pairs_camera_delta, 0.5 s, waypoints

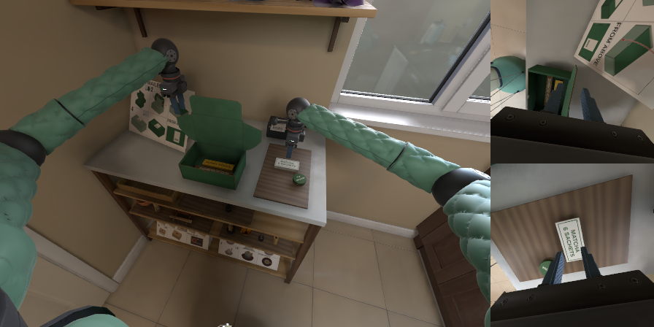R 195 -49 869, 0 71 70, 27 -68 69, 33. L -272 -228 816, 0 71 71, 28 -68 68, 34. Base. Camera 670, 0 -71 -70

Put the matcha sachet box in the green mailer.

R: position x=+0 y=+50 z=+51 rotation rx=-0.1 ry=+0.4 rz=+0.3 grip=+39 | L: position x=+0 y=+0 z=+0 | base forward=+0 left=+0 turn_left=+0.0
